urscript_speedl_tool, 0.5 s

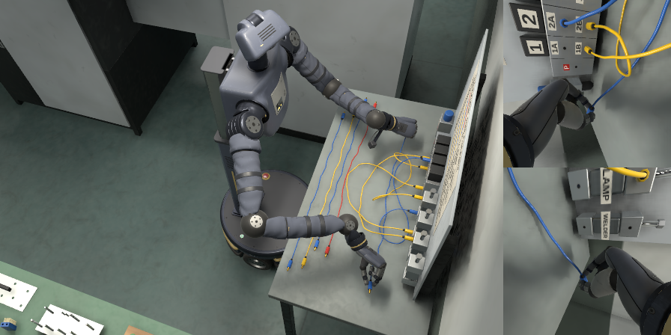R 236 1620 610, -16 71 -69, 97 0 -23, 3, tips 15 33 124, 16 58 125, 7 44 64, -10 42 58, -22 41 52. L 479 1622 1255, 39 70 60, -84 0 54, 2, tips 15 -35 124, 16 -59 126, 7 -44 65, -10 -43 57, -22 -41 52. Base. Camera 1689, -9 82 56, 99 11 0

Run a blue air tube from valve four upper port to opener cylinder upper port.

speedl(in_tool([-0.018, -0.002, -0.168, -0.50, -0.01, -0.50]), a=5) # right
rq_move(255) # right
set_thumb([0.000, 0.014, -0.006]) # right
set_index([0.002, -0.013, -0.006]) # right
set_middle([-0.001, 0.002, -0.002]) # right
set_ring([0.000, 0.002, -0.004]) # right
set_little([0.000, 0.000, 0.000]) # right
speedl(in_tool([-0.003, -0.008, -0.151, 0.49, -0.01, 0.48]), a=5) # left
rq_move(255) # left
set_thumb([0.000, 0.000, 0.000]) # left
set_index([0.000, 0.000, 0.000]) # left
set_middle([0.000, 0.000, 0.000]) # left
set_ring([0.000, 0.000, 0.000]) # left
set_little([0.000, 0.000, 0.000]) # left
set_base([0.000, 0.000, 0.000])
